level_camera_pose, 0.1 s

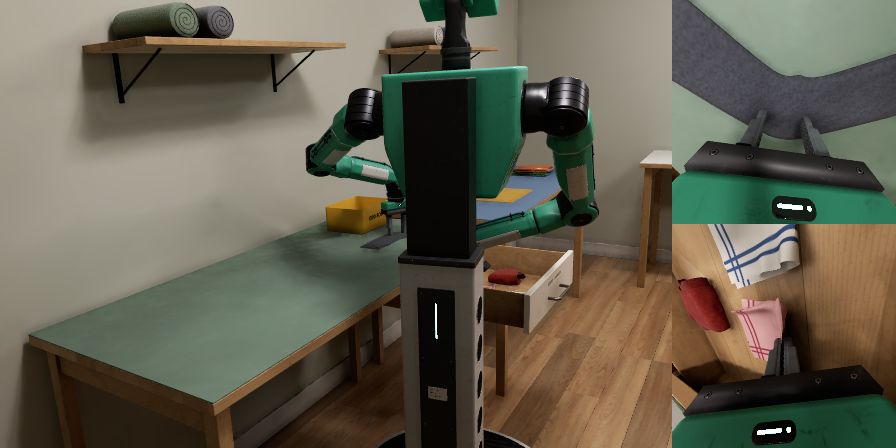R 404 697 1860, 29 86 42, -49 51 -71, 2. L 201 572 2189, 0 100 0, -88 0 -48, 50. Base. Camera 1387, -1 24 97, 100 6 0
R601674715529586542451551429002 L550643797500600500412500452050 B500500500

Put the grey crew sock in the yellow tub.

R601674715529586542451551429016 L550644797500600500412500452040
